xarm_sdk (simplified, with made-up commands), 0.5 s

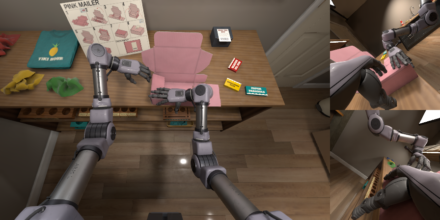R 509 -12 869, 4 42 -91, 4 91 42, 96, tips 54 -13 117, 26 102 126, 5 163 88, -21 153 85, -45 123 83. L 603 125 966, 1 -33 -94, 1 94 -33, 70, tips 16 -4 125, 24 -89 126, 5 -89 125, -15 -89 121, -37 -88 109. Base. Head 0 69. Camera 217 0 1526, 36 0 -93, 0 -100 0
right.set_servo_cartesian([508.7, -11.6, 868.9, 155.3, 1.3, 177.0])
right.set_gripper_position(850)
right.move_thumb(53.9, -13.3, 116.7)
right.move_index(25.6, 102.2, 125.5)
right.move_middle(5.0, 163.1, 87.8)
right.move_ring(-21.1, 153.1, 85.1)
right.move_little(-44.6, 123.5, 82.9)
left.set_servo_cartesian([603.1, 125.3, 965.6, -160.7, 0.5, 179.7])
left.set_gripper_position(616)
left.move_thumb(15.5, -4.3, 124.6)
left.move_index(24.3, -88.7, 125.6)
left.move_middle(5.0, -89.1, 125.1)
left.move_ring(-14.5, -88.8, 121.3)
left.move_little(-36.7, -88.0, 109.4)
base.move(0.0, 0.0, 0.0)
head.move(0.1, 68.7)

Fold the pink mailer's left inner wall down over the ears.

right.set_servo_cartesian([505.0, -14.4, 857.2, 158.6, -0.6, 176.9])
right.move_thumb(54.0, -13.5, 116.6)
right.move_index(25.8, 102.1, 125.9)
right.move_middle(5.0, 153.4, 100.8)
right.move_ring(-20.0, 142.1, 99.9)
right.move_little(-43.9, 121.9, 84.7)
left.set_servo_cartesian([601.6, 115.5, 968.7, -160.3, 0.0, 179.3])
left.set_gripper_position(613)
left.move_thumb(15.4, -4.2, 124.6)
left.move_index(24.8, -88.8, 125.6)
left.move_middle(5.0, -89.0, 125.1)
left.move_ring(-14.7, -89.0, 121.3)
left.move_little(-36.4, -88.7, 108.9)
base.move(-0.1, -0.1, 0.0)
